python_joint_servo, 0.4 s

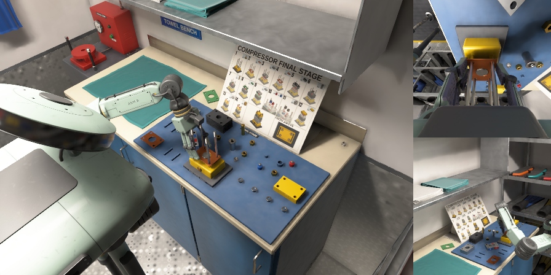R joints -86 100 63 126 -133 -88 -134, 540 23 99, -3 -41 -91, 100 -6 0, 57. Torso joints 617. Base. Camera 16 -549 912, 50 51 -70, 65 -75 -9
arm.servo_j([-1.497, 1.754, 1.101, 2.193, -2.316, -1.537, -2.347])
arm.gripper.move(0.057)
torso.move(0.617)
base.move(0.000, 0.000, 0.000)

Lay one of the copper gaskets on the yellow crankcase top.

arm.servo_j([-1.501, 1.738, 1.122, 2.210, -2.294, -1.524, -2.344])
arm.gripper.move(0.073)
